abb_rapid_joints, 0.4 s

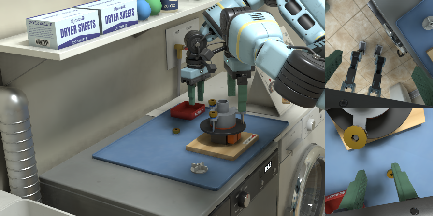R joints -2 142 -5 97 -39 53 47, 472 -473 148, 1 0 -100, 71 70 1, 39. L joints 141 9 -84 87 -65 100 -99, 432 -20 306, 0 0 -100, 0 -100 0, 110. Torso joints 419. Base. Camera 735 1300 794, -8 -93 -35, -99 10 -5
T_ROB_R: MoveAbsJ [-2.4,141.8,-4.6,97.0,-38.9,53.4,46.5], vmax, fine, tool0;
T_ROB_R: g_MoveTo 39.5;
T_ROB_L: MoveAbsJ [140.7,8.6,-84.5,86.6,-65.1,100.2,-98.5], vmax, fine, tool0;
T_ROB_L: g_MoveTo 110.0;
Set_torso [418.9];
Set_base [0.0,0.0,0.0];

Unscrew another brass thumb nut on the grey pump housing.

T_ROB_R: MoveAbsJ [7.5,137.3,-1.8,104.0,-46.8,60.8,99.3], vmax, fine, tool0;
T_ROB_L: MoveAbsJ [140.6,8.6,-84.5,86.7,-65.2,100.0,-98.5], vmax, fine, tool0;
Set_torso [419.9];
Set_base [0.0,0.1,0.0];
